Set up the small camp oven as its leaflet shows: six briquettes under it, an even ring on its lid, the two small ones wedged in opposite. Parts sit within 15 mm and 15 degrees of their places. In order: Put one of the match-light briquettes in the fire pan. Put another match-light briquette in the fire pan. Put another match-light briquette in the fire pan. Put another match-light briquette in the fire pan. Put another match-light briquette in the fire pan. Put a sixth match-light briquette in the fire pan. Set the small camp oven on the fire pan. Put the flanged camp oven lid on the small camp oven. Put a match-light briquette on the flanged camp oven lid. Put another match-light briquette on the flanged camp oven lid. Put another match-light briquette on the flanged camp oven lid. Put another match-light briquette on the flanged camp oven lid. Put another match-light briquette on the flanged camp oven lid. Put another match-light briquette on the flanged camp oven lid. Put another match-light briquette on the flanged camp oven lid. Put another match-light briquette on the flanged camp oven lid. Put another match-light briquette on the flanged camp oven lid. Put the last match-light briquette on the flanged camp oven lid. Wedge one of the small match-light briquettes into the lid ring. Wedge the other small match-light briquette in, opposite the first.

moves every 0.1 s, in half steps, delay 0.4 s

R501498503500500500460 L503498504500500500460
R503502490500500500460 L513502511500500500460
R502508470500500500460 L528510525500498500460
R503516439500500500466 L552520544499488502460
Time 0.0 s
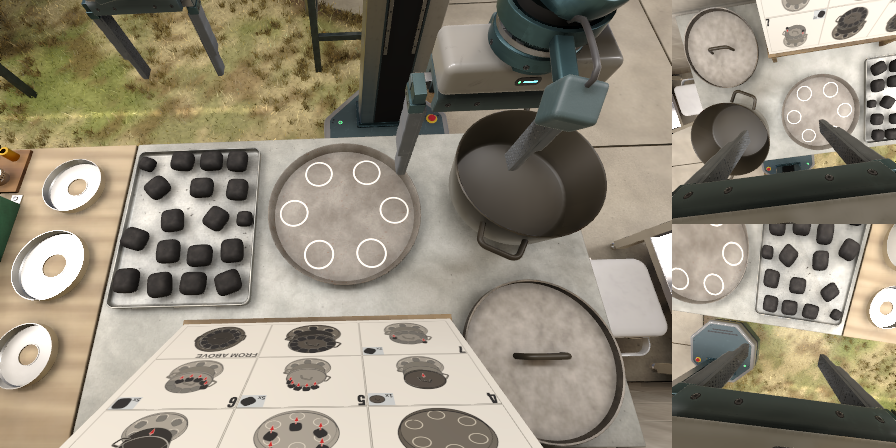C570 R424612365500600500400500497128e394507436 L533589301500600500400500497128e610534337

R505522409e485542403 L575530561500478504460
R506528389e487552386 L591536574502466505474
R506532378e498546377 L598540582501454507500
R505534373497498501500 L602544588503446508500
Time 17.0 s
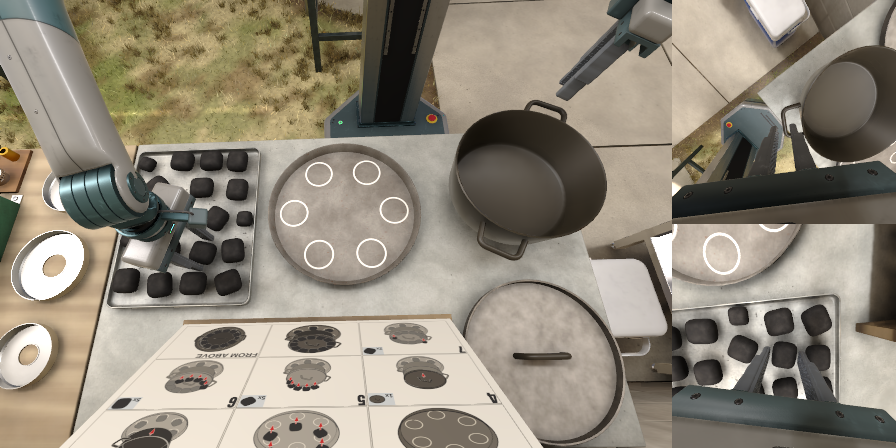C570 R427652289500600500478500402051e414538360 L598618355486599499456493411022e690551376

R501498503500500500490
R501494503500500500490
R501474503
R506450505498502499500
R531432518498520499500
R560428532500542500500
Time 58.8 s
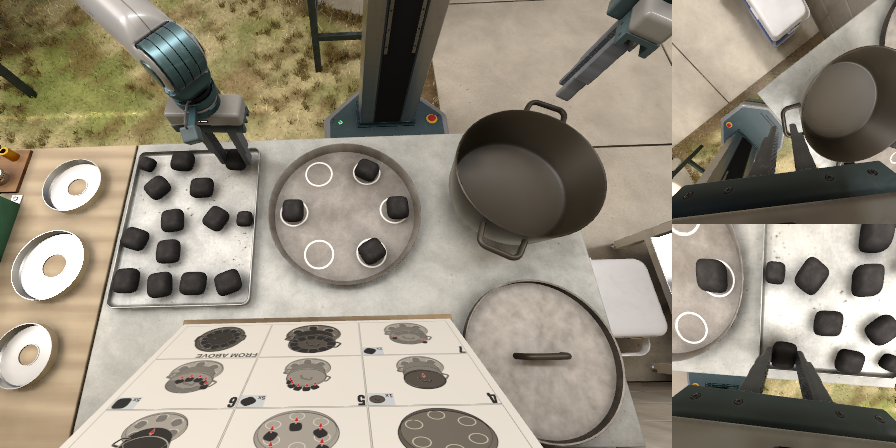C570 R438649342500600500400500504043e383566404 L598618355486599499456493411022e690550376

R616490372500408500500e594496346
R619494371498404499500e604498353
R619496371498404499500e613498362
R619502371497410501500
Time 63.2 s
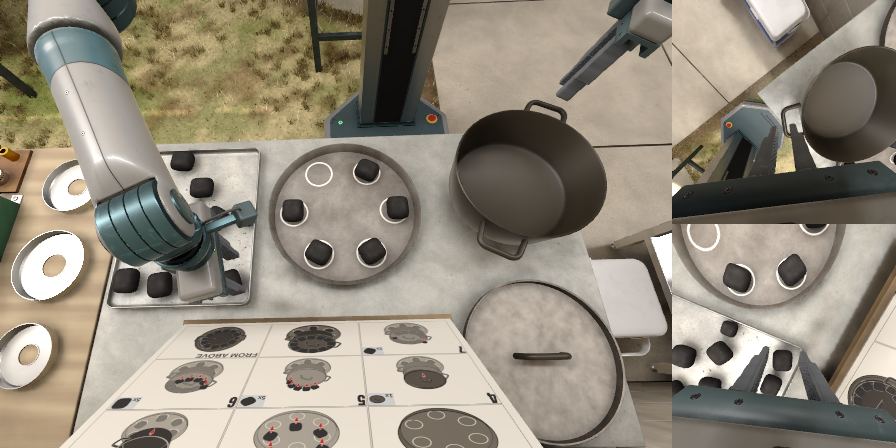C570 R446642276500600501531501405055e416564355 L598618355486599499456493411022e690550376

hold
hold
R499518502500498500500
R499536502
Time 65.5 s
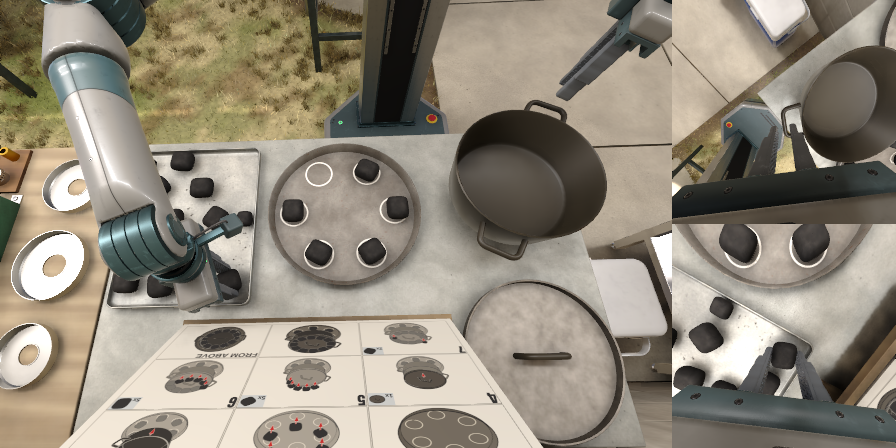C570 R441652275500600500538500408043e416569355 L598618355486599499456493411022e690550376

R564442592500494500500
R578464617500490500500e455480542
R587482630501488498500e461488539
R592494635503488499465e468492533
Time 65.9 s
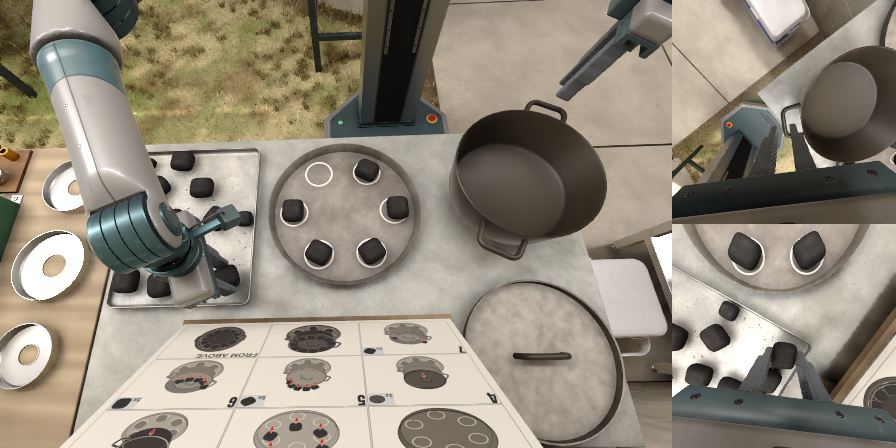C570 R443646277500600500538500407043e415566356 L598618355486599499456493411022e690550376

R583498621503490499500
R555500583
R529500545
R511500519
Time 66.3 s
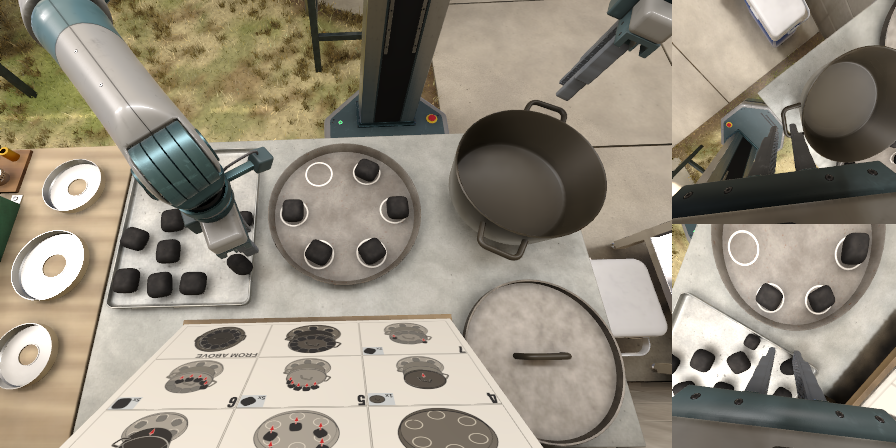C570 R455640294499600498543499410032e407562363 L598618355486599499456493411022e690550376

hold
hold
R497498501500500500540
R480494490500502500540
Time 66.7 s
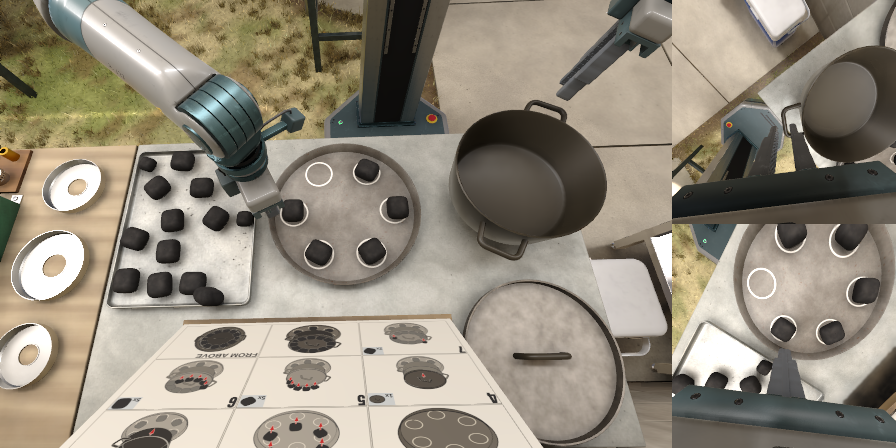C570 R464640306499600499546499411000e404562366 L598618355486599499456493411022e690550376

R455488473500508500540
R421482452500522500521
R393478432500536500500
R375480414500548500500
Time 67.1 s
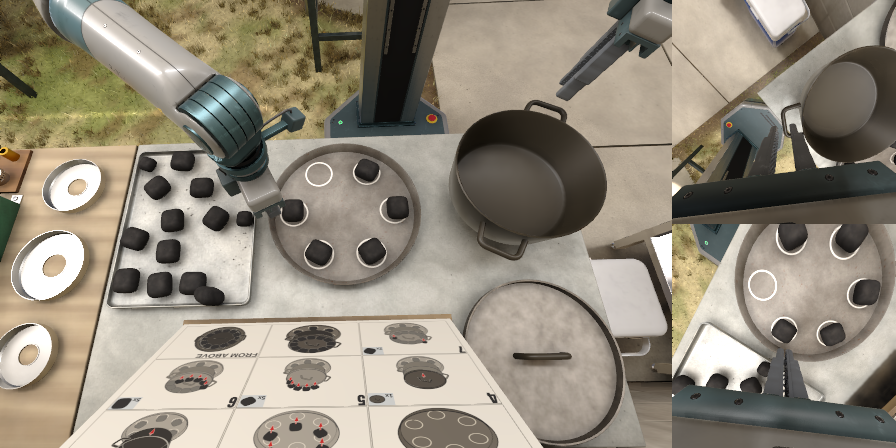C570 R464640306499600499546500411019e404562366 L598618355486599499456493411022e690550376

R370484402500554500500e518496482
R373492395500554500500e530500466
R381498392497552501500e544502451
R403500408497538501500
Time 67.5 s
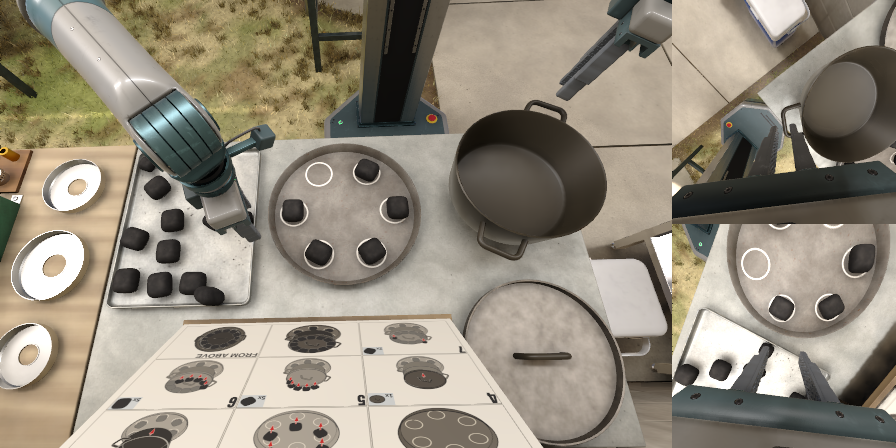C570 R451637298500600500534500406055e403562368 L598618355486599499456493411022e690550376

R428502429497524501500
R456500458
hold
R492498494498502504500
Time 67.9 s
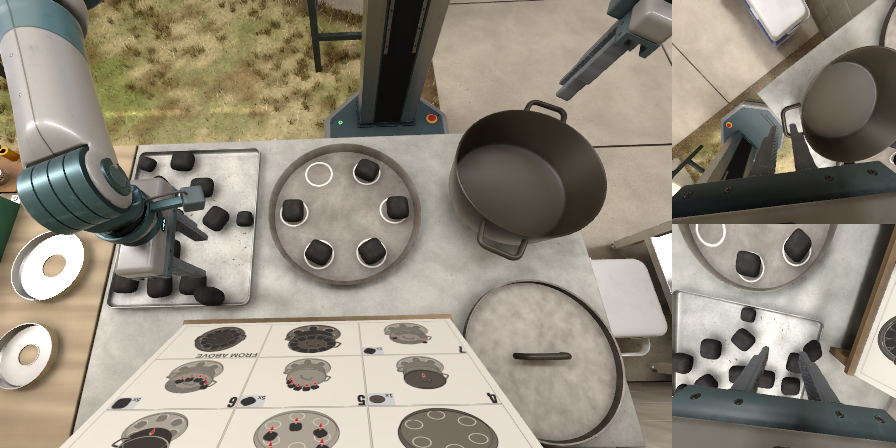C570 R431636282501600501505501400055e406561364 L598618355486599499456493411022e690550376

hold
R500498500
hold
hold
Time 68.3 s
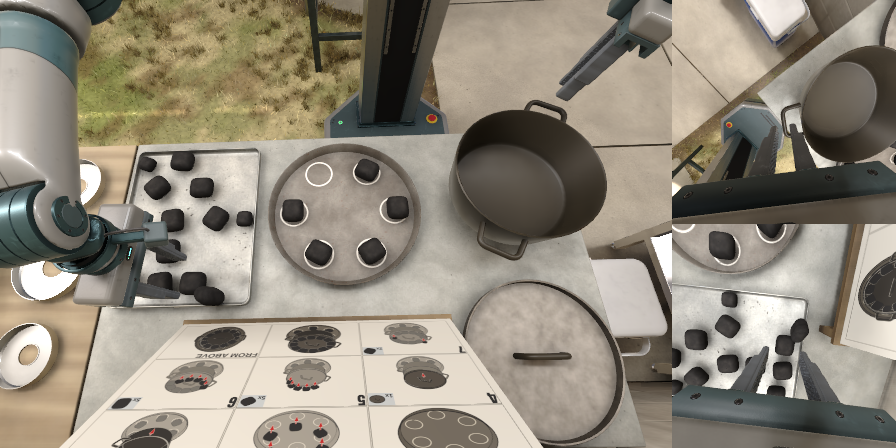C570 R424637274501600500498500400055e411562359 L598618355486599499456493411022e690550376

hold
hold
R502498501
hold
hold
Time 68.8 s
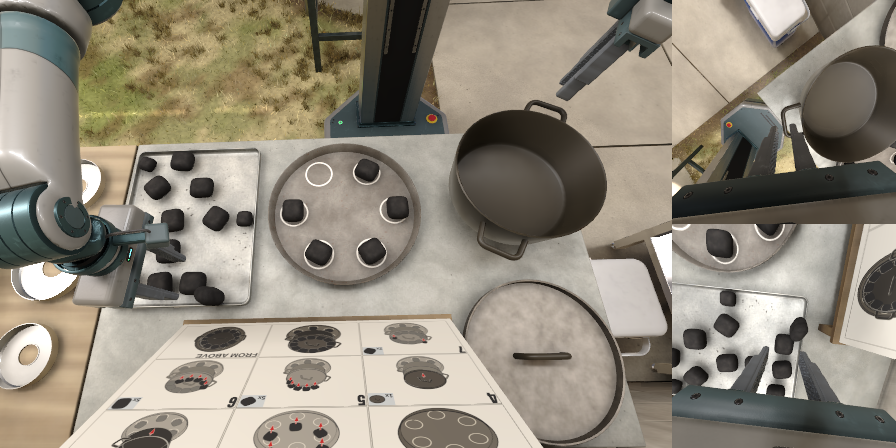C570 R423637274500600500498500400055e411562358 L598618355486599499456493411022e690550376

hold
R503514504
R503534504500498500500
R501560503
R501574503
R501570503
R502554501
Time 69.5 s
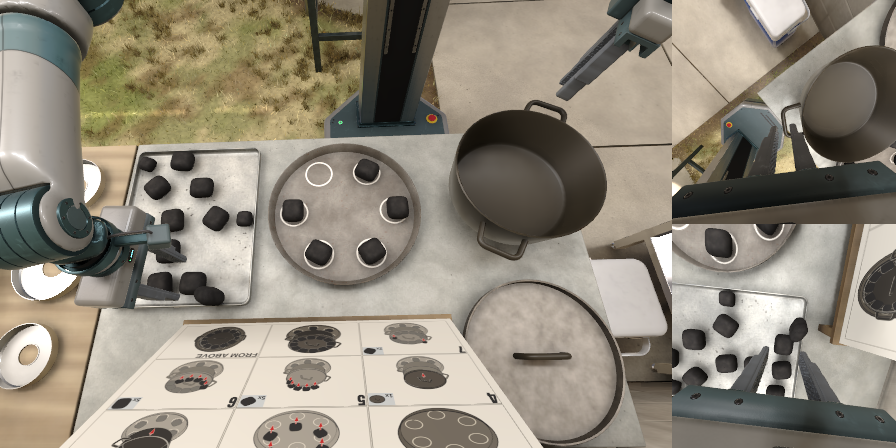C570 R424638274500600500498500400055e411562358 L598618355486599499456493411022e690550376

R501532503
hold
R501504503
hold
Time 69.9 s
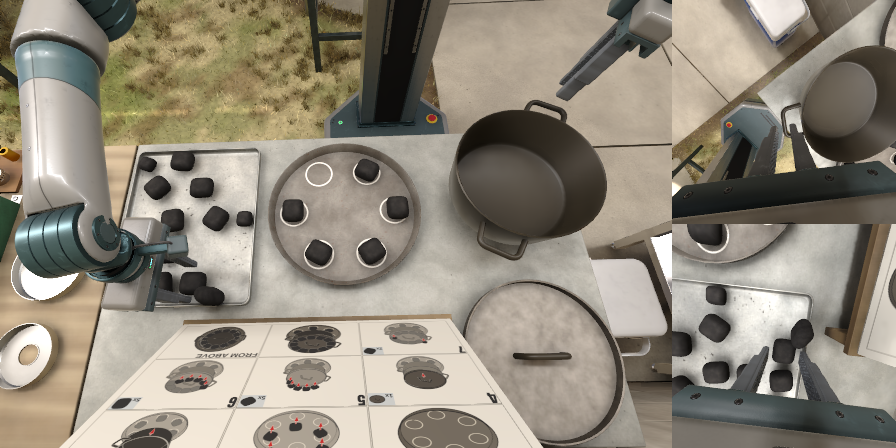C570 R424649274500600501499501400055e412568358 L598618355486599499456493411022e690550376

hold
R501498503500500500486
hold
hold
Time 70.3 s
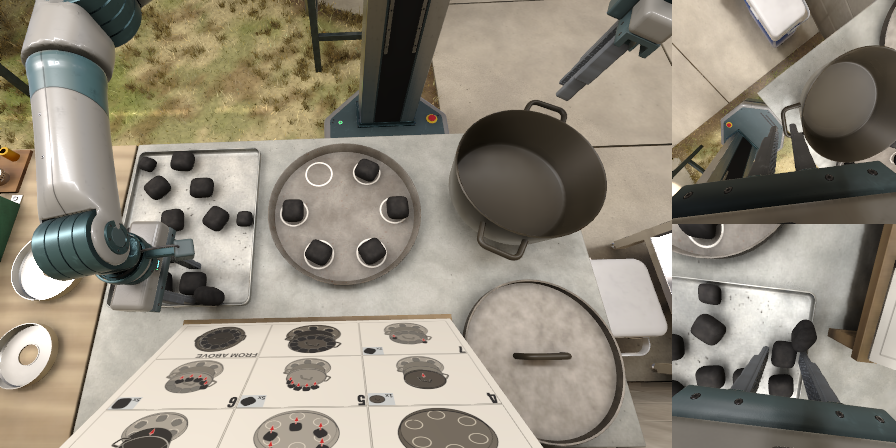C570 R424652274500600500498500400055e413570358 L598618355486599499456493411022e690550376

hold
hold
R501498503500500500497
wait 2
R496490513e494490508
R492480525
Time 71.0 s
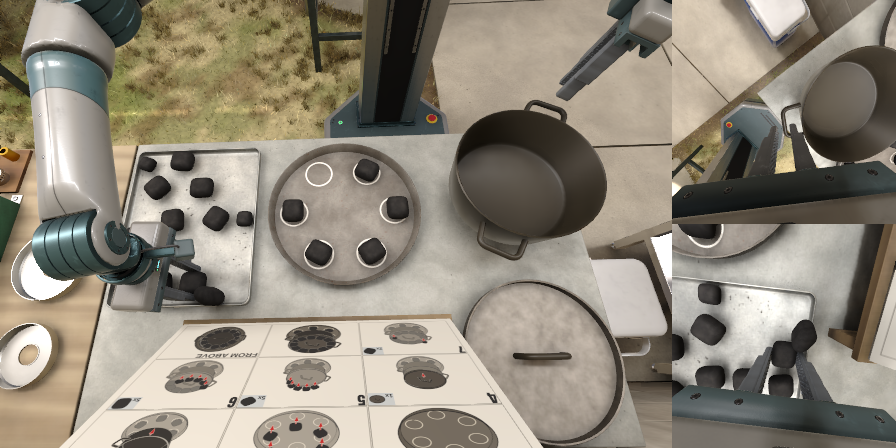C570 R424652274500600500498500400043e413570358 L598618355486599499456493411022e690550376

R494454535
R503432544500498500500
R536426562500494500500
R572436585500486500500
R603458604500478500500e458476544
R619476612501468498500
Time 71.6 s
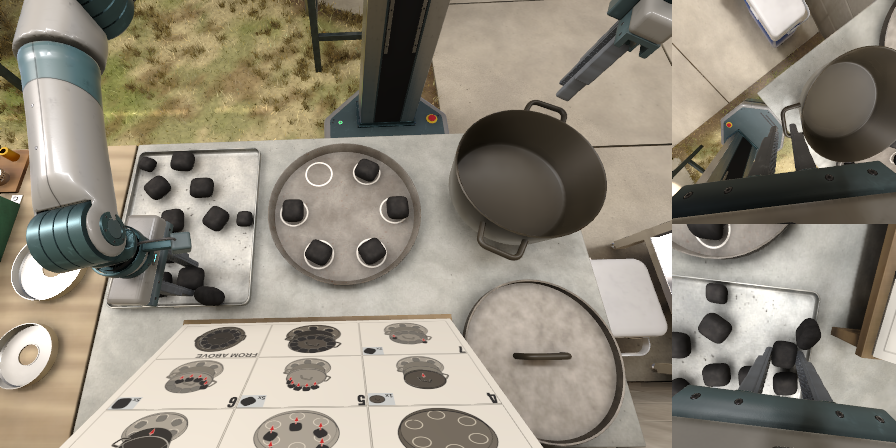C570 R423650277500600500498500400043e410568360 L598618355486599499456493411022e690550376

R625490617501464498500
R629496619503460499500
R629498619503460499500
R631498618503458499500e503500495
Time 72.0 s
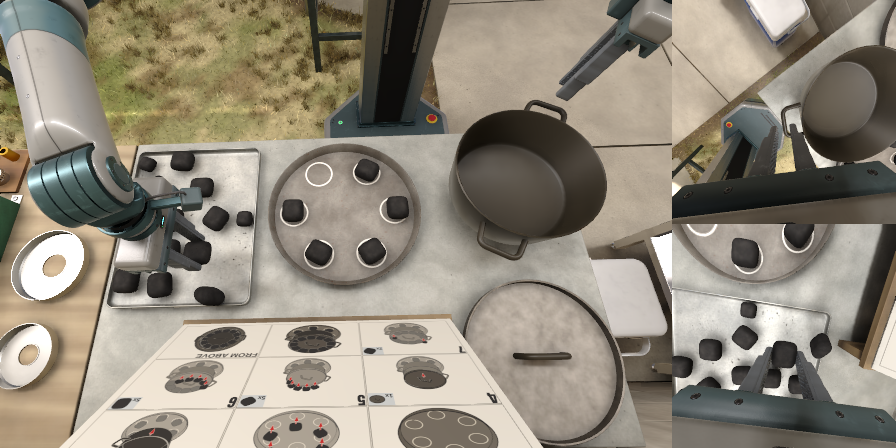C570 R431640288499600499505499400043e402563368 L598618355486599499456493411022e690550376

R631498618503458499500e511498483
R629500617503460499500e520498472
R626512616503466499500e529508463
R618528609504472497500e537516456
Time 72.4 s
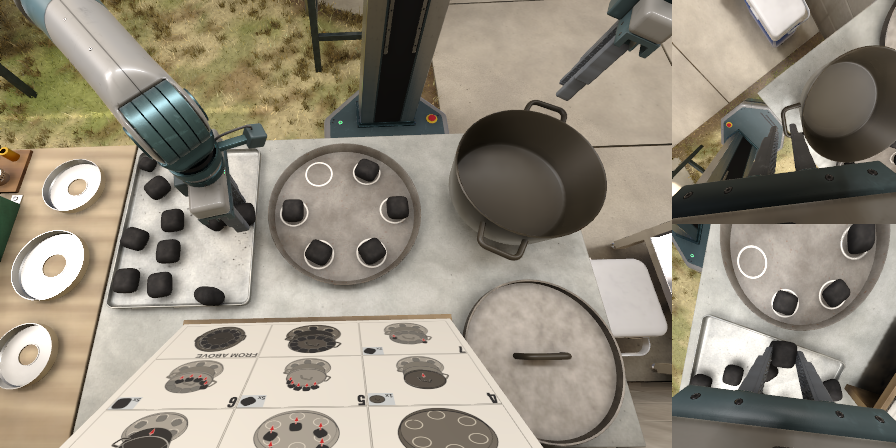C570 R451639306499600499525499403043e399562373 L598618355486599499456493411022e690550376

R588550584
R555564552
R527562527501496498500
R512552512
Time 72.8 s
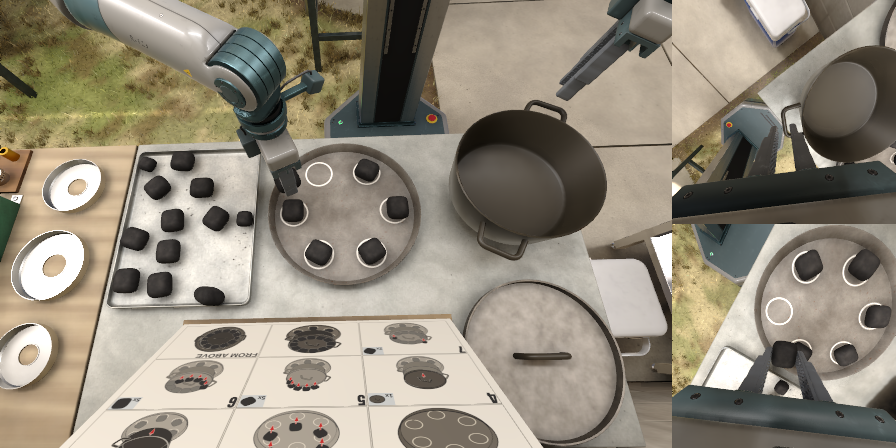C570 R472639324499600499545499411043e401562370 L598618355486599499456493411022e690550376

R504532506
hold
hold
hold
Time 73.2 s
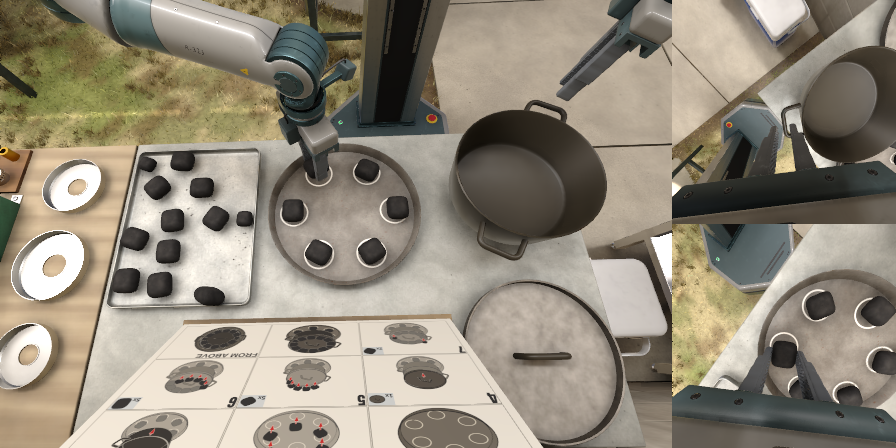C570 R483648334500600500552500414043e405567365 L598618355486599499456493411022e690550376

hold
R499498502500500500508
hold
hold
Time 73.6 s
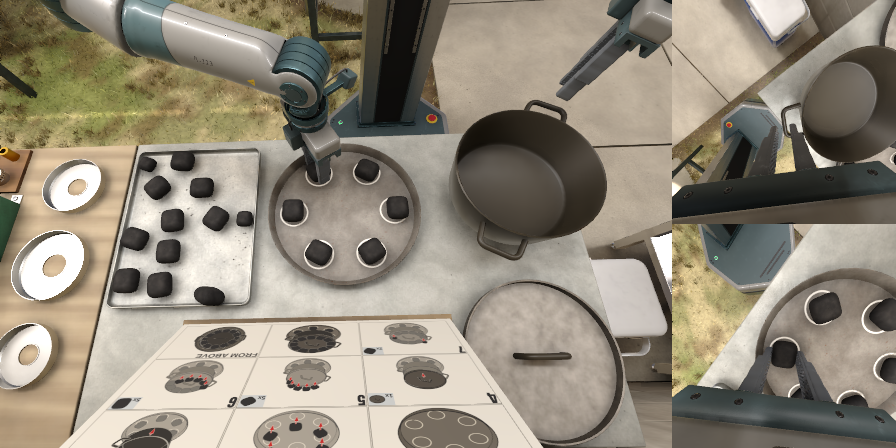C570 R484652335500600500552500415043e406569365 L598618355486599499456493411022e690550376

hold
R502496501
R502478501
R502452501
R506414496500504500500
R516386490501510498500e512440486 Le498500499
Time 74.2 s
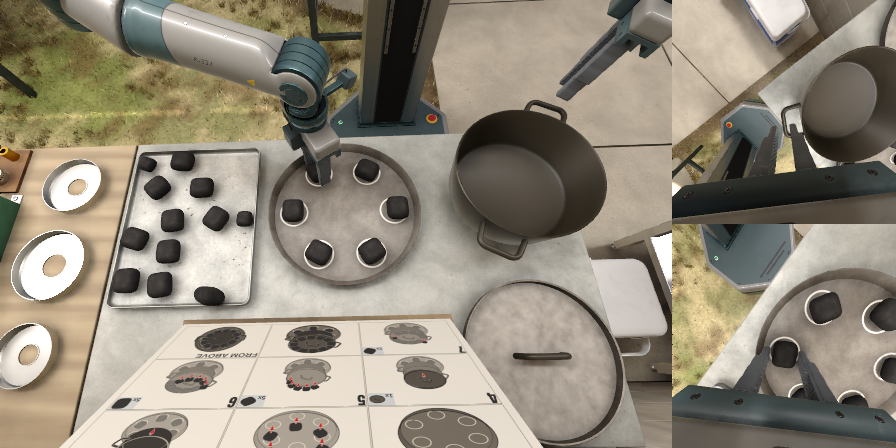C570 R483652335500600500552500415051e406569365 L598618355486599499456493411022e690550376

R544380470503520499500
R573390451505532498500
R601416431508542497500 L500500500
R618440420510550498500
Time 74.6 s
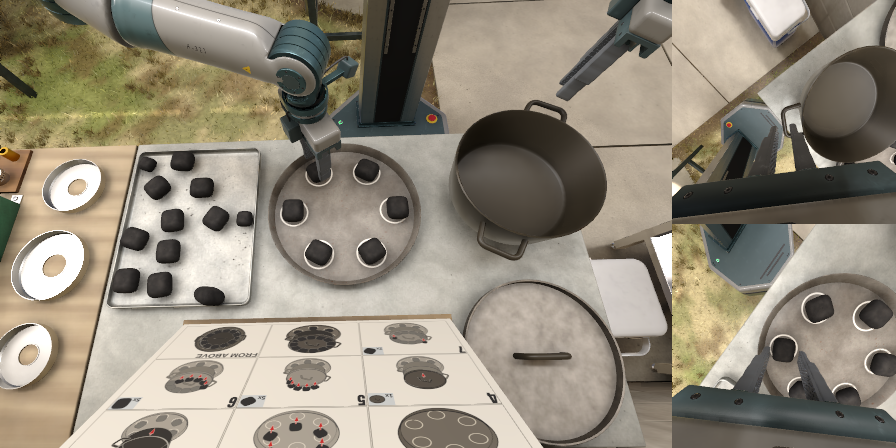C570 R484644334500600500551500414051e405566365 L598618355486599499456493411022e690550376

R627458413510554498500
R630468413510554498500e631480415
R631472411509556500500 L500500504
R631474411509556500500
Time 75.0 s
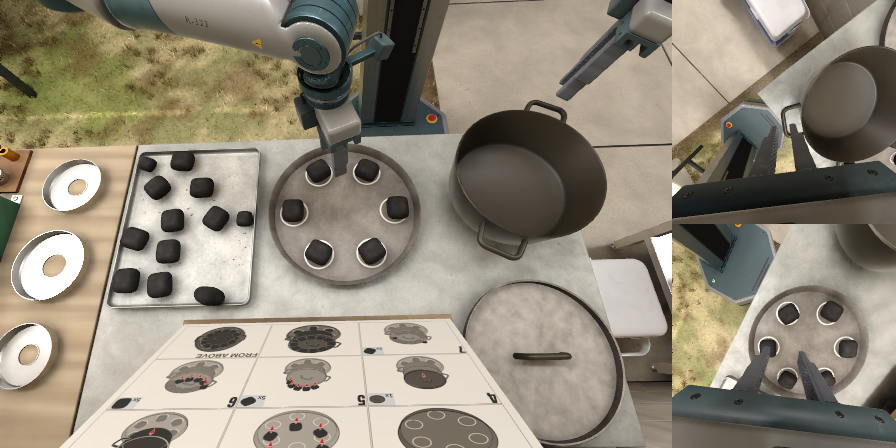C570 R495628326502600503535502406051e413557357 L598618355486599499456493411022e690550376

R631474411509556500500
R632476409509556500500
R632476409508554502500
R631476411508552502500e667490464
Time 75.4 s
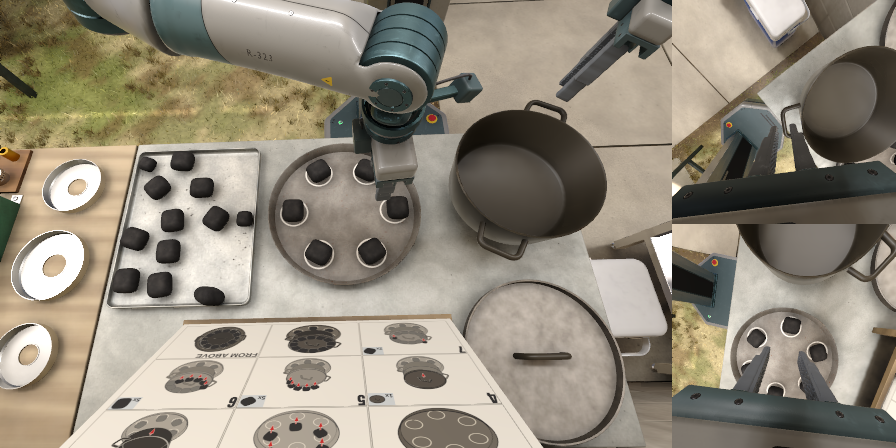C570 R516622311503600509505508401051e434553343 L598618355486599499456493411022e690550376

R628480412506544501500
R621486417504536502500 L497498501
R597498434502524501500
R571510455
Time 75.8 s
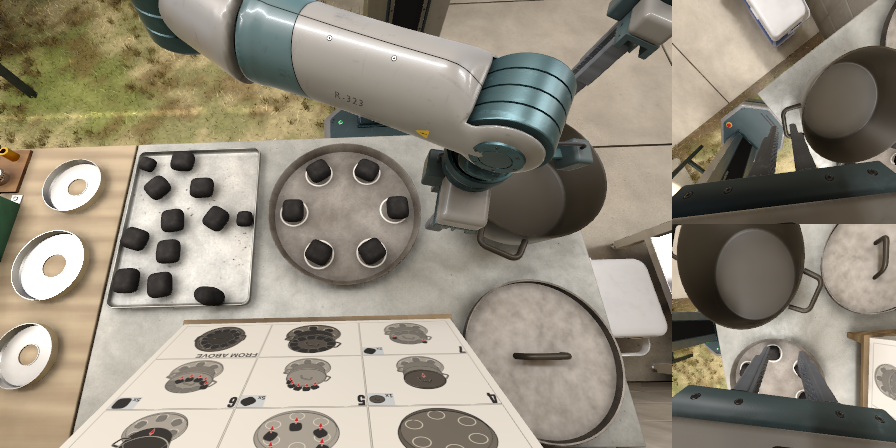C570 R537618296506599514475515404051e458552333 L598618355486599499456493411022e690550376

R539512475
L496498503
hold
hold
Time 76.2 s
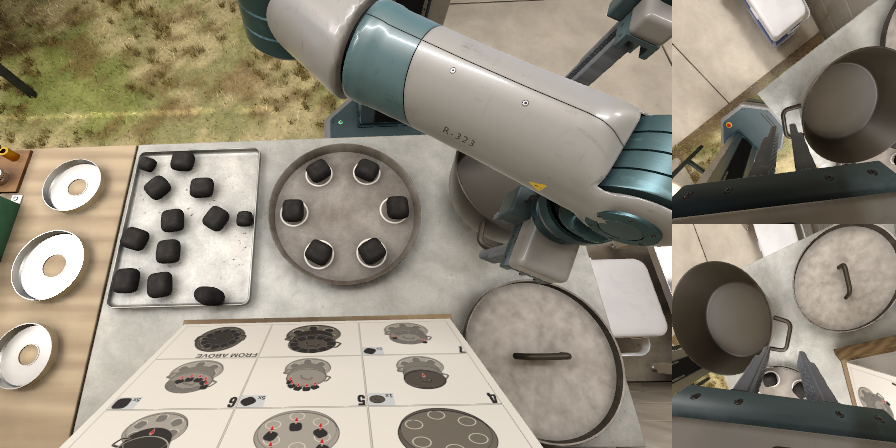C570 R556617284508598516457518411051e485552330 L599618355486599499456493411022e690550376

hold
hold
hold
R495500502
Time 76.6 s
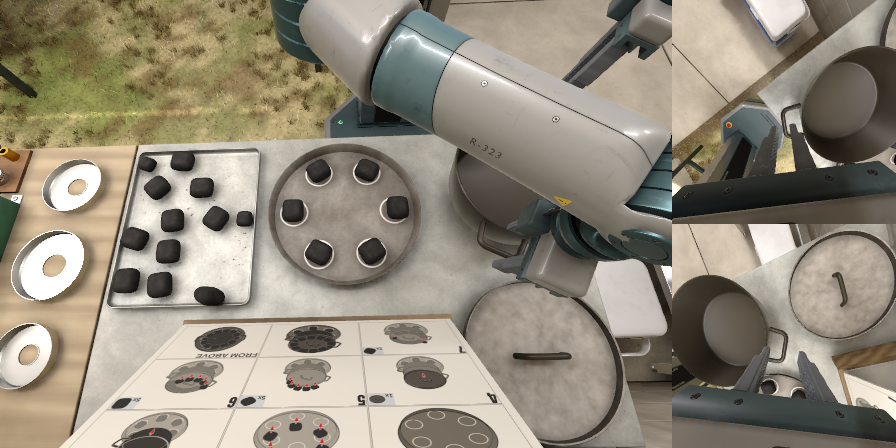C570 R560618281508598516456518412051e493553330 L598618355486599499456493411022e690550375

L495498502
hold
R496498503
hold
hold
